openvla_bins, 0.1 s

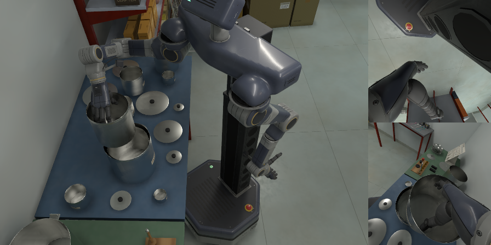R -273 -41 1230, 27 55 79, -3 82 -57, 96, tips 11 -3 123, 21 131 107, 4 130 109, -15 132 104, -30 124 85. L 480 209 1613, 81 -35 47, 9 -72 -69, 96, tips 15 21 118, 21 -115 119, 4 -115 120, -13 -116 117, -28 -113 96. Base. Camera 2051, -7 -64 -77

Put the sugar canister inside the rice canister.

136 133 125 128 124 123 255 128 128 128 128 128 128 128 128 128 129 128 128 128 128 128 128 128 128 128 128 128 255 128 128 128 128 128 128 128 128 128 128 128 128 128 128 128 128 128 128
